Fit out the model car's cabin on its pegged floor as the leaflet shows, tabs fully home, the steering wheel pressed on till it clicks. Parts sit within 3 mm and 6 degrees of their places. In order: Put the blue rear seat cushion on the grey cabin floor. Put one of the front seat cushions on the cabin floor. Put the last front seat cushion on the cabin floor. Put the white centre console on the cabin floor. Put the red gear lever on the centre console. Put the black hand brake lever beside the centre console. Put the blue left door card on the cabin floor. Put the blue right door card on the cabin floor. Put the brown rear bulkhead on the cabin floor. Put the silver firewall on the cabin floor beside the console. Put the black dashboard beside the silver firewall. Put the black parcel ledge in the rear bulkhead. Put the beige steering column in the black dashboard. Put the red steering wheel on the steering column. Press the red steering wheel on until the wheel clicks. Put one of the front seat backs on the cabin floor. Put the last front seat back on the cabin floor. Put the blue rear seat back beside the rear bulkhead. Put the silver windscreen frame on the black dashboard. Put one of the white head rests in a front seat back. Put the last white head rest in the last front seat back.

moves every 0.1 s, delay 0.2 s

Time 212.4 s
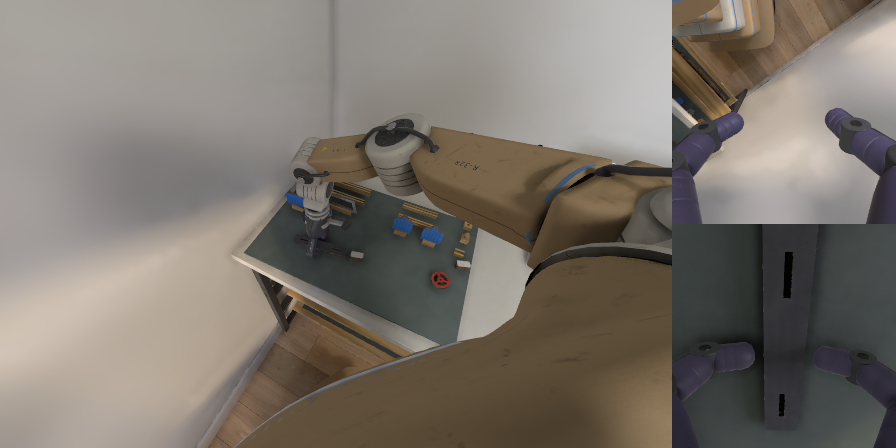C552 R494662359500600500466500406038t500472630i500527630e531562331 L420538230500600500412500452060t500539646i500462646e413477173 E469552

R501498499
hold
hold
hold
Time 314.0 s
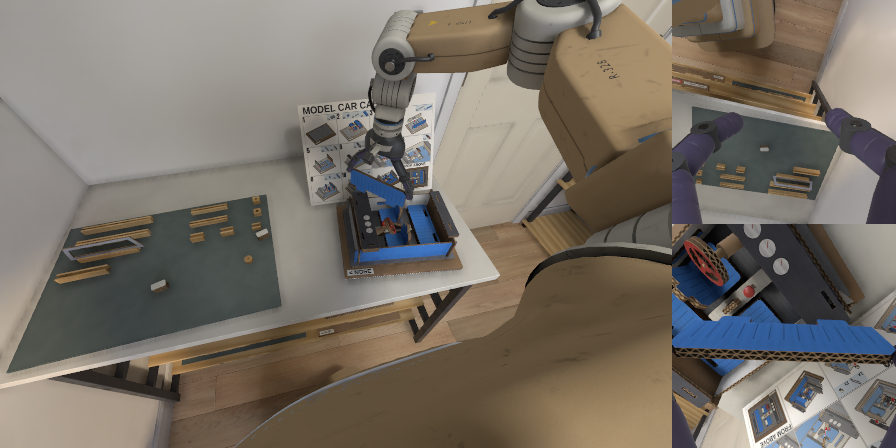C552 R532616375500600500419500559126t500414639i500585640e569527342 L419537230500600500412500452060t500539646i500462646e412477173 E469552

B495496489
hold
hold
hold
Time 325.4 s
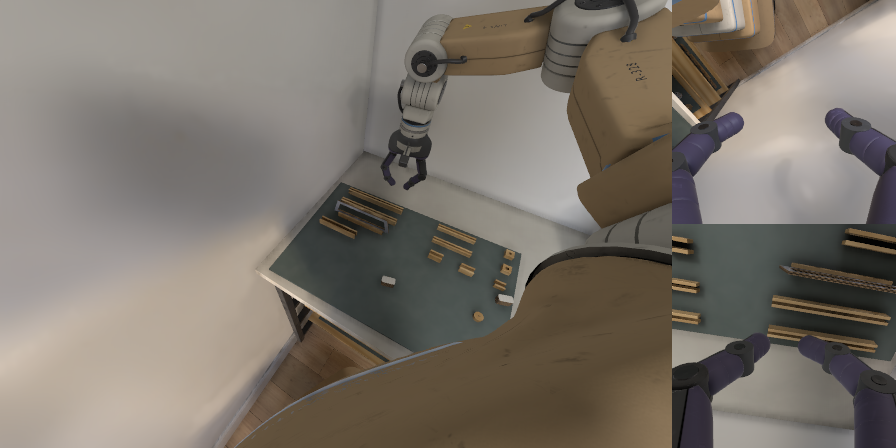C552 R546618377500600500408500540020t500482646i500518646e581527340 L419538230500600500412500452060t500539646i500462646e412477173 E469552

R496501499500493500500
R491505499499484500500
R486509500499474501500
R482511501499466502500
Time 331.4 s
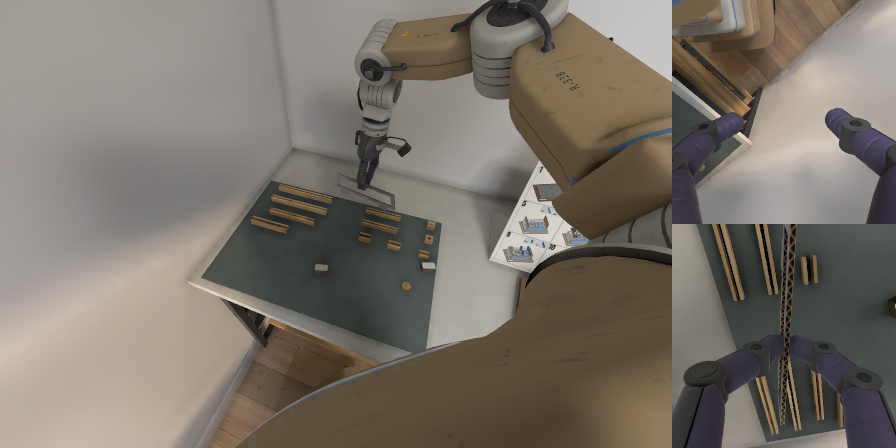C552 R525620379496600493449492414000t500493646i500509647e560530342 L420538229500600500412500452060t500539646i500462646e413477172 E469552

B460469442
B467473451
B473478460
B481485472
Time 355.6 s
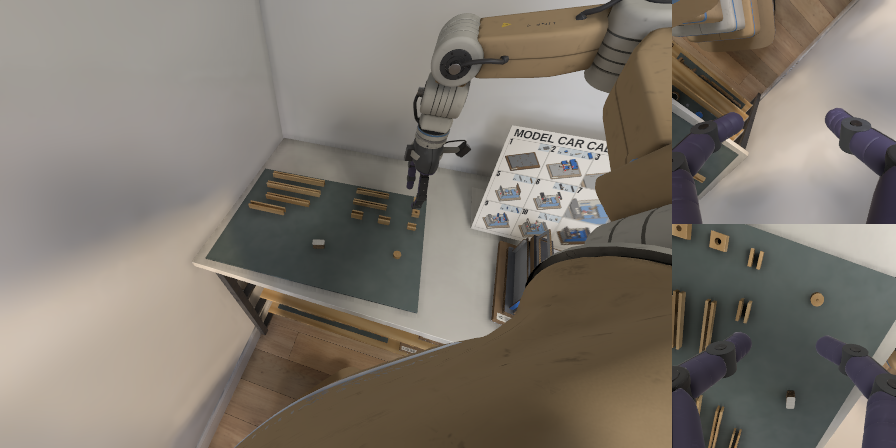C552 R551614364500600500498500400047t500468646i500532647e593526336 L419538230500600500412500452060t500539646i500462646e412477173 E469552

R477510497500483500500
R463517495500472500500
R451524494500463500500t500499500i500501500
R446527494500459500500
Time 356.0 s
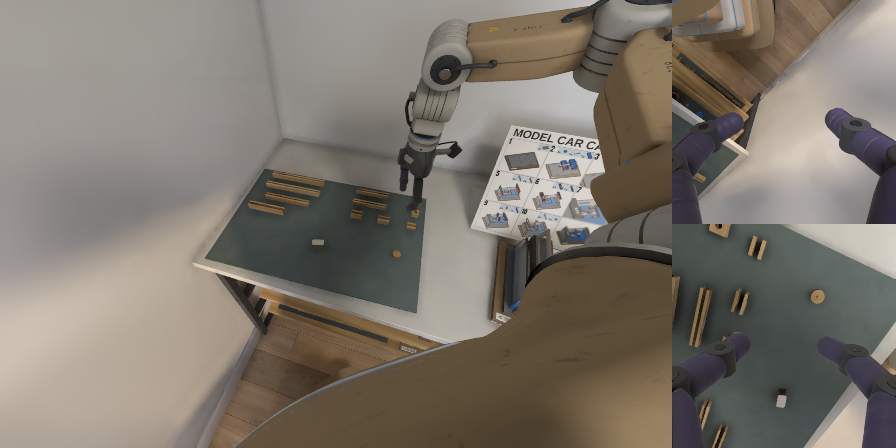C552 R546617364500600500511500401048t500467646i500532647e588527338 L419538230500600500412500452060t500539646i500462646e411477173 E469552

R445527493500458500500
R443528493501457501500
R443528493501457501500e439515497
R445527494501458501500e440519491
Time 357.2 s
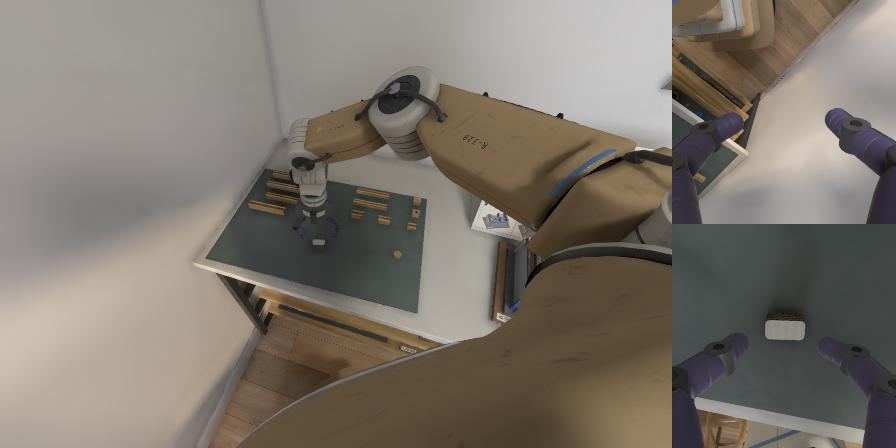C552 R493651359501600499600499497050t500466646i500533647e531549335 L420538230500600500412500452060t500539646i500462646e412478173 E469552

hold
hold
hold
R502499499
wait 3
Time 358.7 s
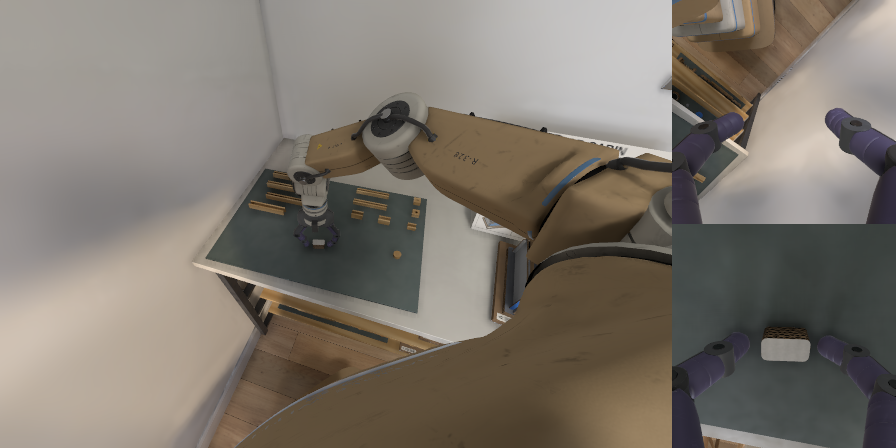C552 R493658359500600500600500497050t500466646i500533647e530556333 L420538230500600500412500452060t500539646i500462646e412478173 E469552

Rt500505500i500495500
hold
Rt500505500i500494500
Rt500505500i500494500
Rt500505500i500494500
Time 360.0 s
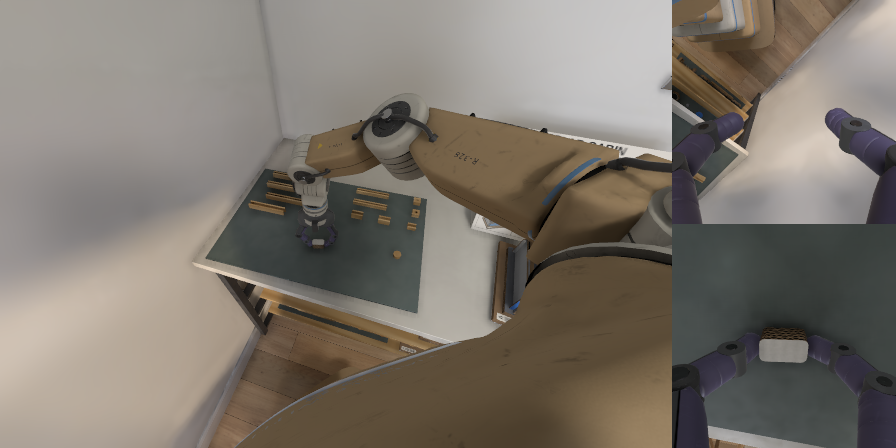C552 R493658359500600500600500497029t500477646i500522646e530556333 L420538230500600500412500452060t500539646i500462646e412478173 E469552

R502461500
R502452499
R502453499
R501461498
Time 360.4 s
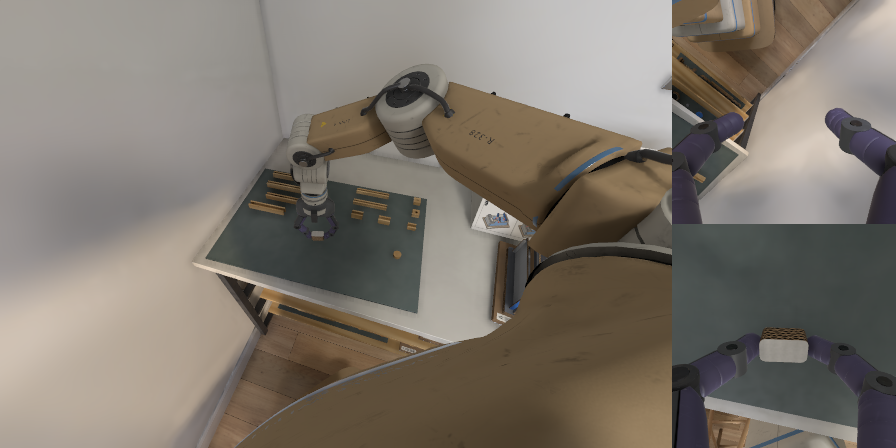C552 R493646359500600501600500497029t500477646i500522646e533548336 L420538230500600500412500452060t500539646i500462646e412478173 E469552

R501471499
R502482499
R502491499
hold
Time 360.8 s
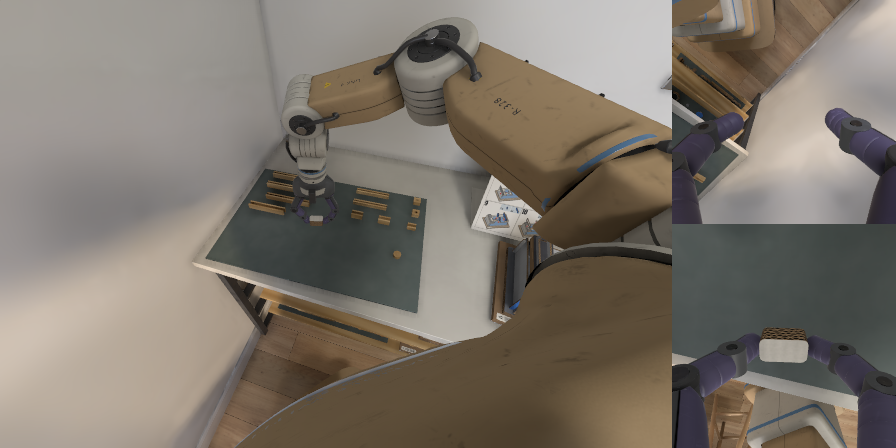C552 R493631359500600500600500497029t500477646i500522646e537537339 L420538230500600500412500452060t500539646i500462646e412478173 E469552

R501499499
hold
hold
B496495493
B490487481
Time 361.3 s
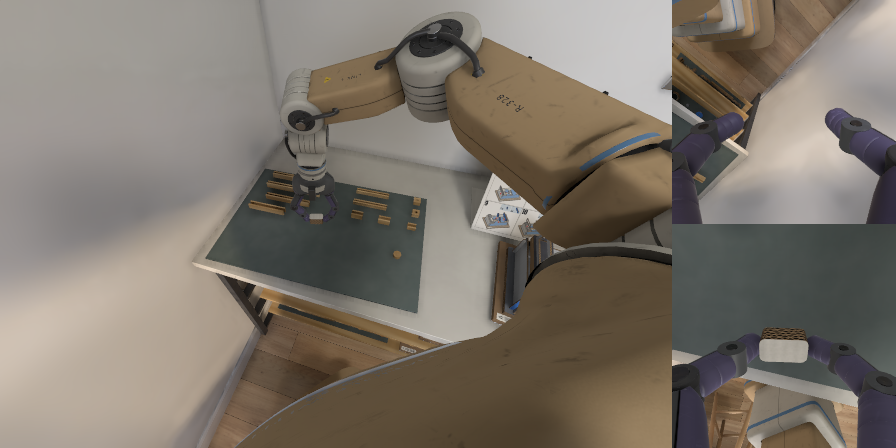C552 R493630359500600500600500497029t500477646i500522646e537536339 L420538230500600500412500452060t500539646i500462646e412478173 E469552

B483479469
B476471458
R504498499 B470465449
B467461443
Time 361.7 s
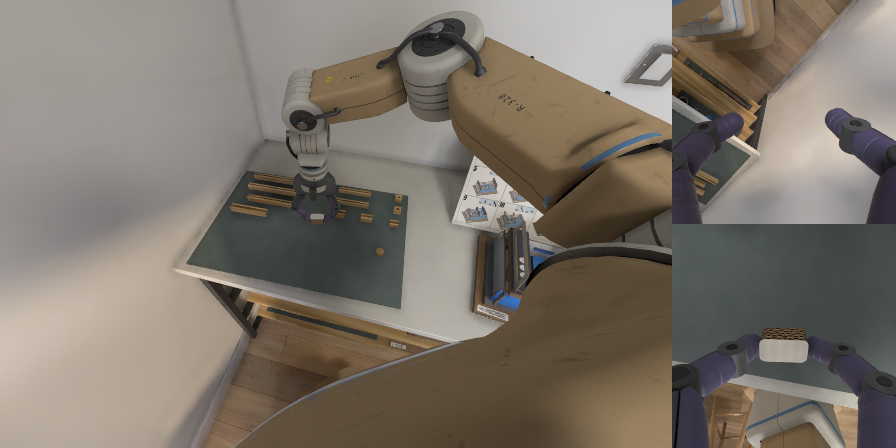C552 R495630359500600500600500497029t500477646i500522646e536536339 L421538230500600500412500452060t500539646i500462646e413477171 E469552

B465458439
B464457438
B466461442
B469464447
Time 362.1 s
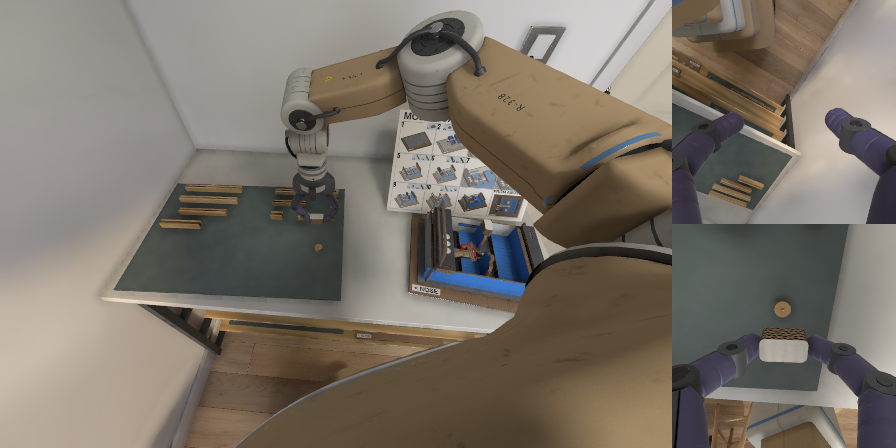C552 R493630359500600500600500497029t500477646i500522646e533535339 L420538230500600500412500452060t500539646i500462646e410478170 E469552

B475470456
B481477466
B488485479
hold
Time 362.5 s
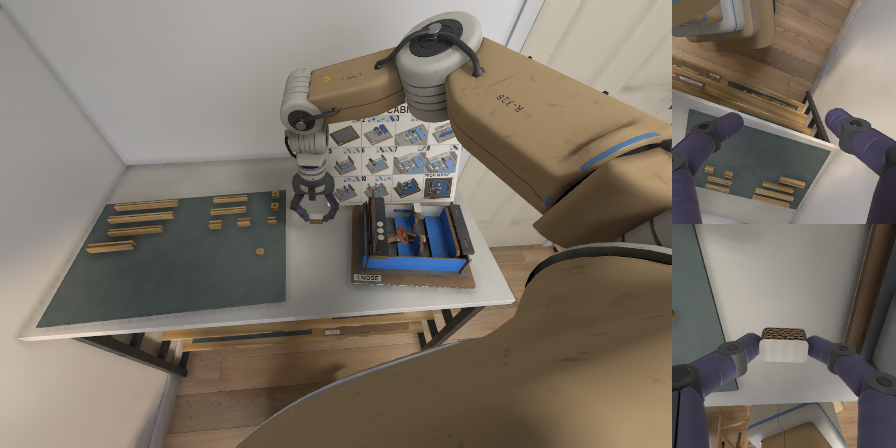C552 R493630359500600500600500497029t500477646i500522646e533536339 L419538230500600500412500452060t500539646i500462646e410478172 E469552

hold
hold
hold
hold
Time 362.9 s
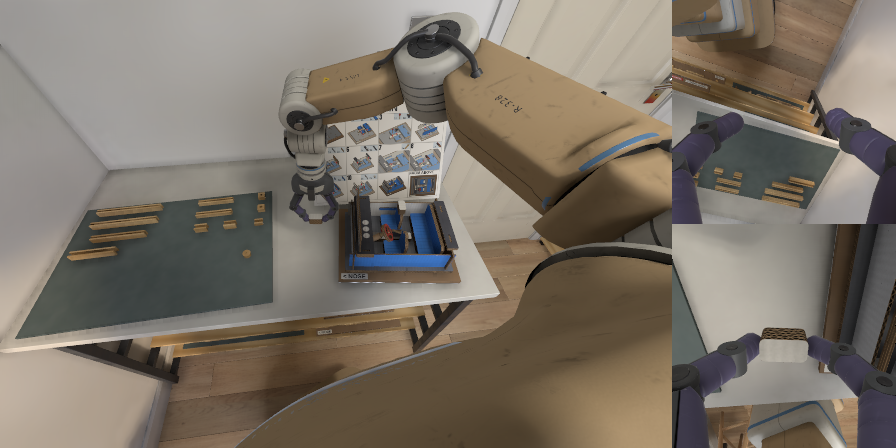C552 R493630359500600500600500497029t500477646i500522646e537536338 L419538230500600500412500452060t500539646i500462646e412478173 E469552

hold
hold
hold
R502487499500501500500
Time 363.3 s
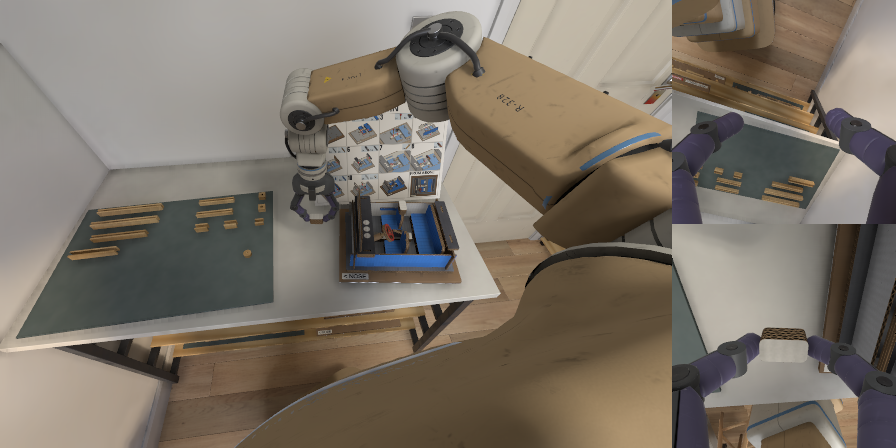C552 R493630359500600500600500497029t500477646i500522646e537536339 L420538230500600500412500452060t500539646i500462646e412478173 E469552

R506475498500504500500
R519468496500514500500
R534468494500525500500e536480508
R544480493500533500500e545485508
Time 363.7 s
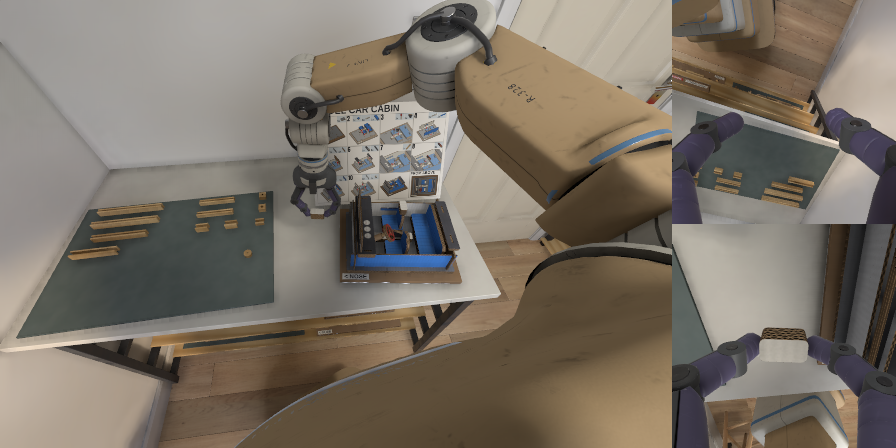C552 R495623359500600500600500491029t500477646i500522646e540532339 L420538230500600500412500452060t500539646i500462646e412478173 E469552

R550494492500538500500e546490505
R551503492499540500500e545496502
R552505491499540499500
R552505491499540499500
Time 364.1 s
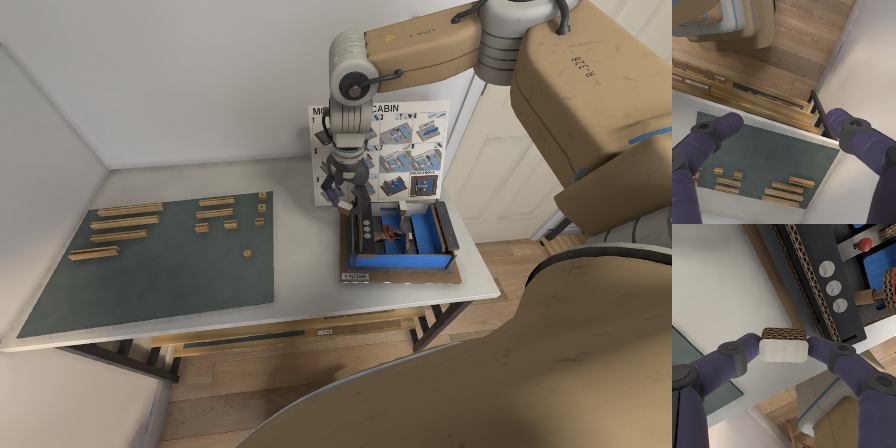C552 R514617356500600501583501444029t500477646i500522646e559526342 L420538230500600500412500452060t500539646i500462646e412477173 E469552

R552505491500540500500
R552506491500540500500
R548508491500538499500
R536516493500529499500
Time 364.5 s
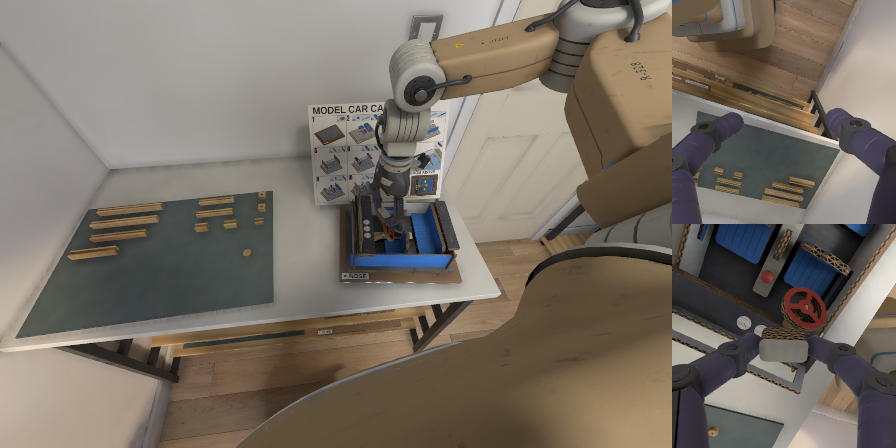C552 R536619352500600501536501407029t500477646i500522646e581528341 L419538230500600500412500452060t500539646i500462646e412477173 E469552

R523523495500519500500
R511521497500509500500
R504515498
R500507499
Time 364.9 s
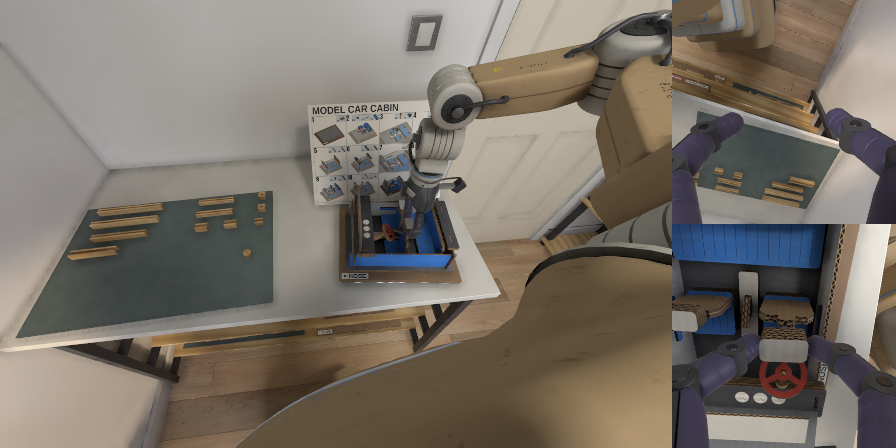C552 R550627350500600501498501400029t500477646i500522646e594534336 L419538230500600500412500452060t500539646i500462646e412477173 E469552

hold
R500498499500500500500
hold
hold
R500498498
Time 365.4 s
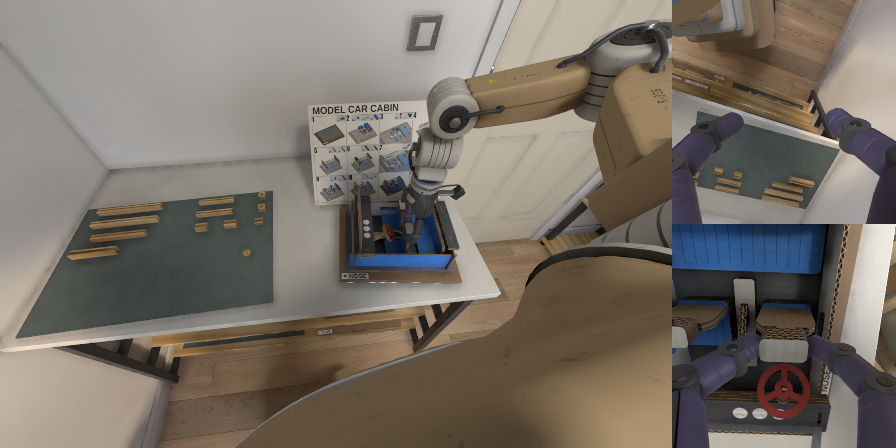C552 R550630350501600501497501400029t500477646i500522646e595536336 L419538230500600500412500452060t500539646i500462646e412477173 E469552

R500499498
R500501498
R500502498
R500503499
R500503499
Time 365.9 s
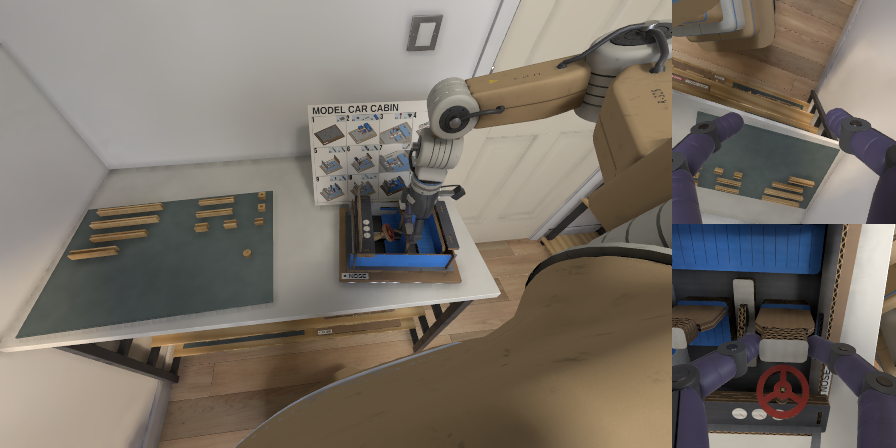C552 R550631350501600500497501400029t500477646i500522646e595536336 L419538230500600500412500452060t500539646i500462646e412477173 E469552

R500503499
R500503499
R500503499e496498501
R500503499e496499501
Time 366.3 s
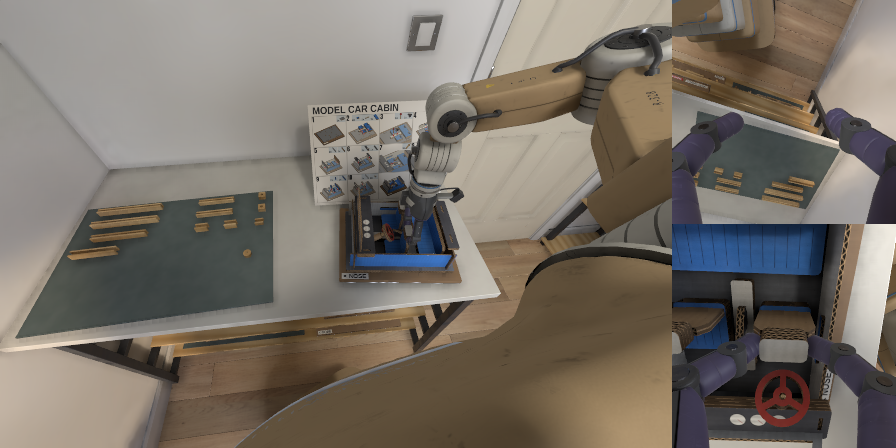C552 R550633350501600501497501400029t500477646i500522646e594537337 L419538230500600500412500452060t500539646i500462646e412477173 E469552

hold
hold
hold
Rt500505499i500493498
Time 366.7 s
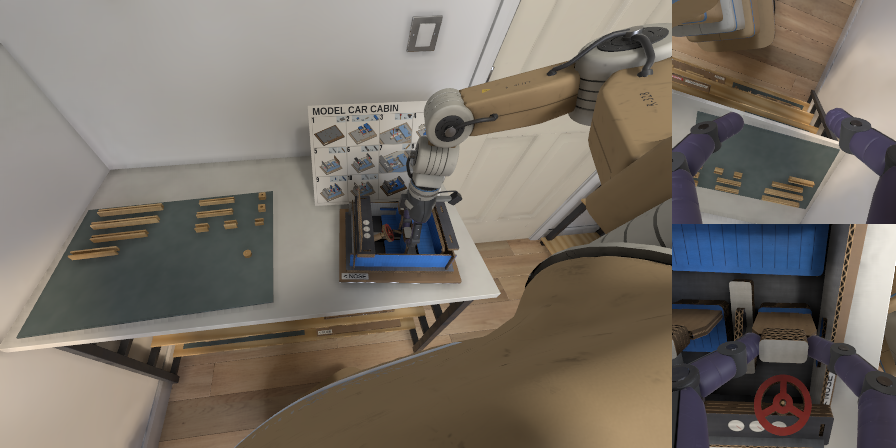C552 R550635350501600501497501400029t500477646i500522646e593537337 L419538230500600500412500452060t500539646i500462646e411477173 E469552

Rt500502500i500498500
Rt500499500i500501500
Rt500497500i500503500
Rt500495500i500505500
Rt500485500i500515500
Rt500488500i500513500
Rt500492500i500509500
hold
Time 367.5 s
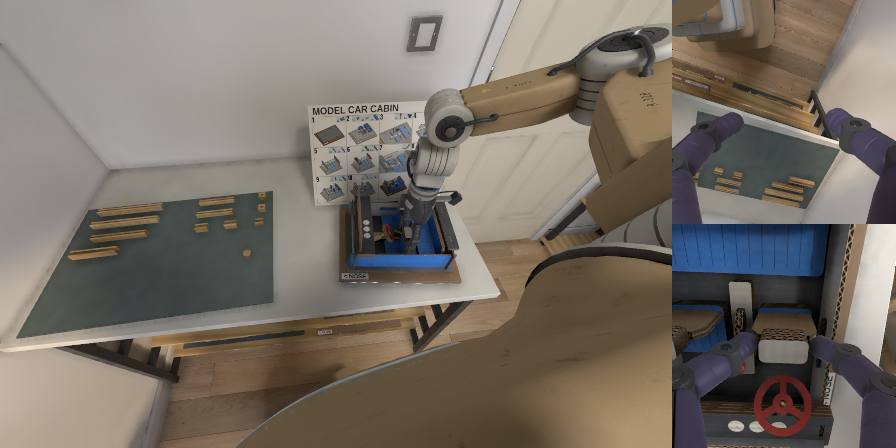C552 R550635350501600500497501400042t500470646i500528647e593537337 L419538230500600500412500452060t500539646i500462646e411477173 E469552

hold
R500497498
R500490498
R500480499
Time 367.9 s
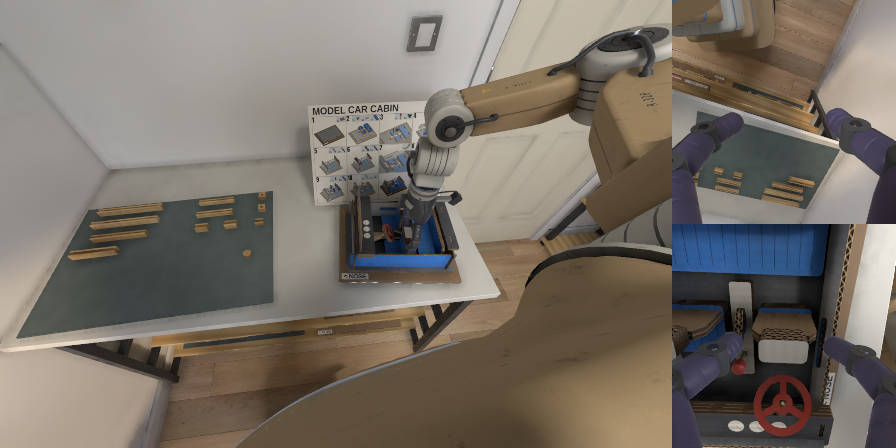C552 R550635350501600500497501400059t500462646i500537646e593537337 L419538230500600500412500452060t500539646i500462646e411477173 E469552

R500470498
R500461497
R501455495e503476495
R502454491e503468493
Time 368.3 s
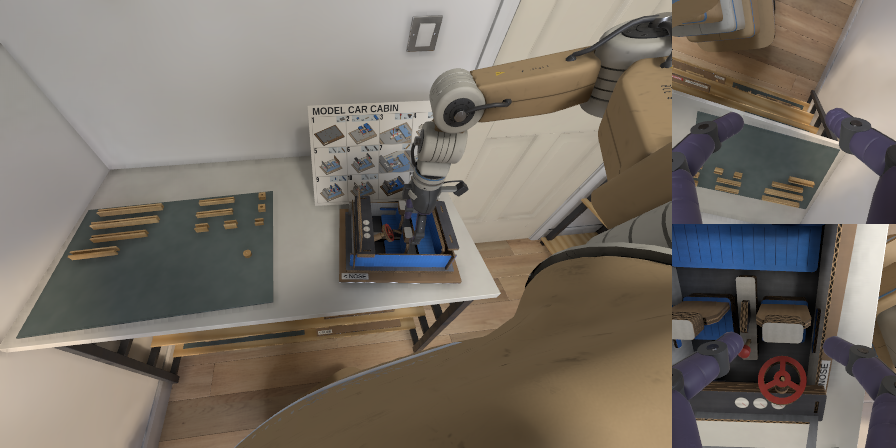C552 R550625349500600501497501400059t500462646i500537646e595534336 L419538230500600500412500452060t500539646i500462646e411477173 E469552

R502453488e503466491
R502457486e503471490
R502464487e502476491
R502470489e501478491
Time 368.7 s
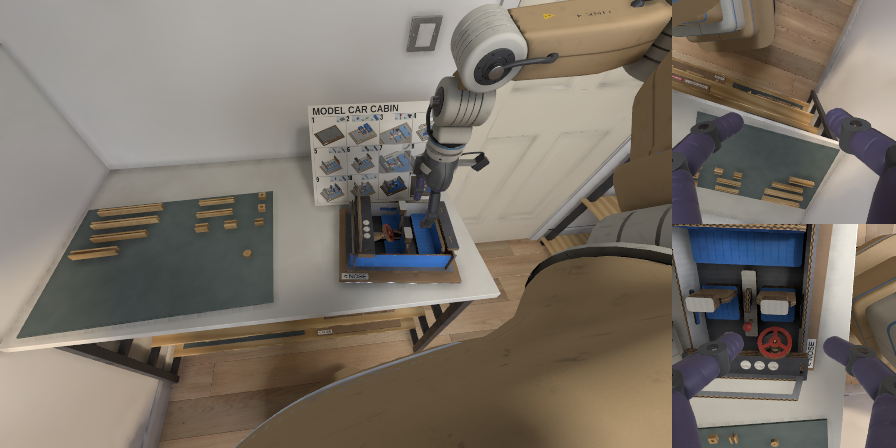C552 R551606346500600501497501400059t500462646i500537646e599522332 L419538230500600500412500452060t500539646i500462646e411478173 E469552

R502478492e500483493
R501486495e499490496
R500493497
hold
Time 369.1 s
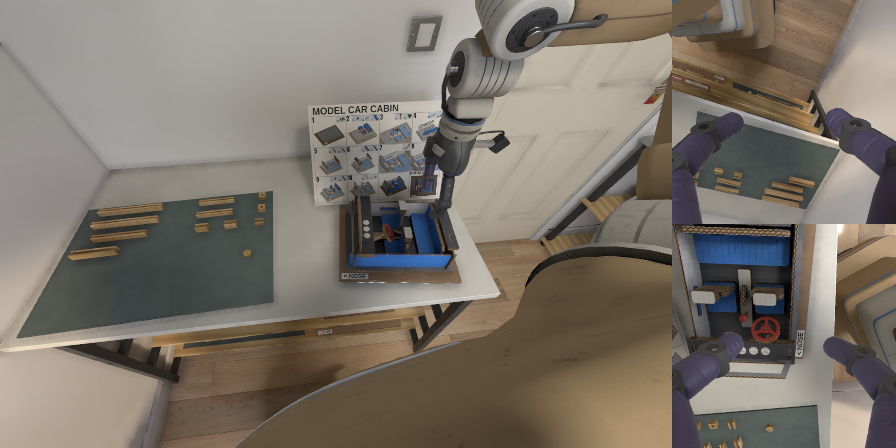C552 R552595342500600501497501400059t500462646i500537646e601513328 L419538230500600500412500452060t500539646i500462646e411477173 E469552

hold
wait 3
R499499498
hold
hold
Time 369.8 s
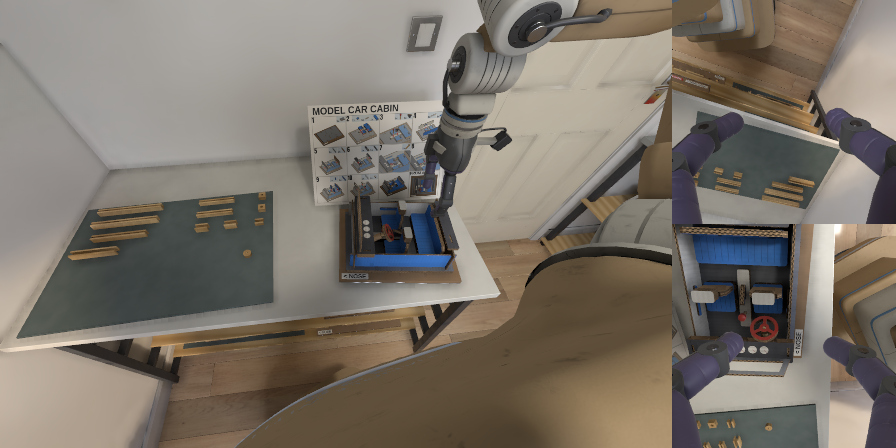C552 R551594342501600500497500400059t500462646i500537646e600512328 L419538230500600500412500452060t500539646i500462646e411477173 E469552

R500498499
hold
hold
hold
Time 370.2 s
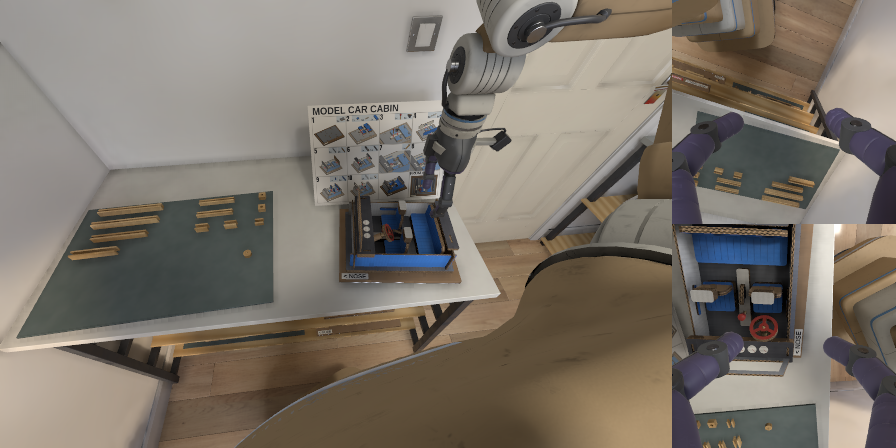C552 R551594342501600500497500400059t500462646i500537646e600512328 L419538230500600500412500452060t500539646i500462646e411477173 E469552

hold
hold
hold
hold
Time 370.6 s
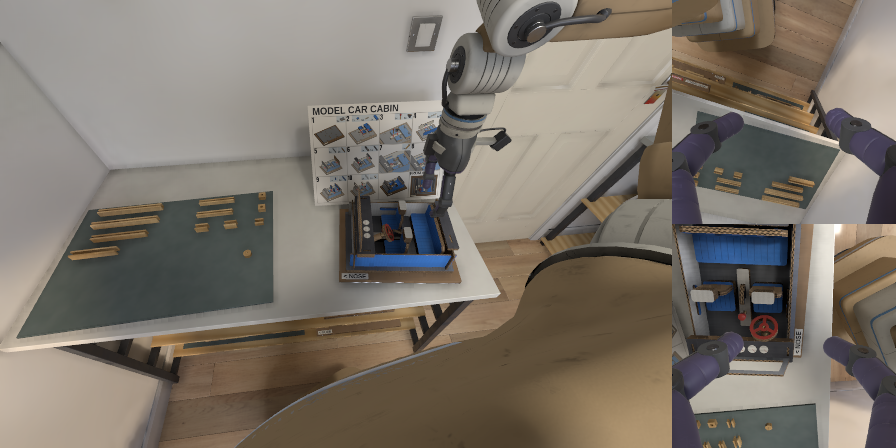C552 R551594342501600500497500400059t500462646i500537646e600512328 L419538230500600500412500452060t500539646i500462646e411477173 E469552

done
